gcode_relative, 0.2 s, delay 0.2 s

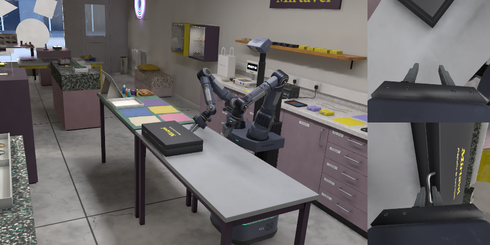R 483 -108 919, 74 0 -67, 67 0 74, 17. L 411 271 1012, 25 -21 -94, -83 -56 -10, 52. Base. Camera 1656 2109 1774, -43 -85 -30, -90 44 4

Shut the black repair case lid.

T1 G91 G1 X-11.2 Y0.5 Z11.1
